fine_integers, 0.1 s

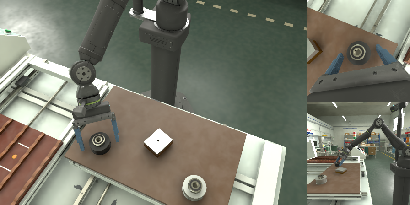R 69 -733 22, 42 -50 -76, -76 -65 0, 100. Camera 376 -1001 744, -24 54 -81, 91 41 0
6893,-73326,2216,24496,-11394,9088,10036

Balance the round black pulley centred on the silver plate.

6946,-73456,1889,24523,-11419,9043,6036
